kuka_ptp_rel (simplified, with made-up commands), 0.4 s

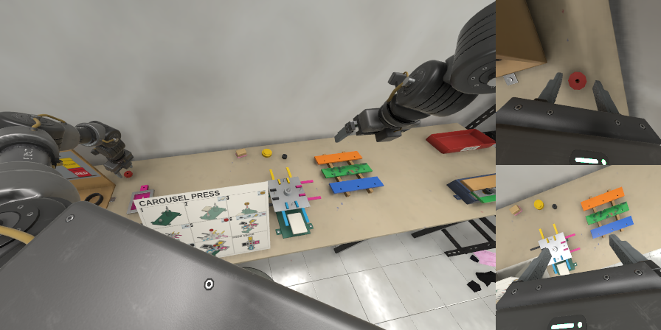R joints 120 27 -106 113 -70 -2 -26, 570 -154 404, 44 10 -89, 37 -93 8, 110. L joints 73 69 -121 57 -45 -2 -2, 376 787 47, -1 34 -94, 100 2 0, 58. Torso joints 888. Base. Head 20 52. Camera 121 26 727, 58 21 -78, 34 -94 0

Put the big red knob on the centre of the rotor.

R: PTP_REL {A1 -0.06, A2 -0.01, A3 -0.03, A4 -0.15, A5 0.04, A6 0.01, A7 -0.13}
L: PTP_REL {A1 -2.50, A2 0.30, A3 -0.76, A4 0.63, A5 5.73, A6 0.05, A7 -5.73}
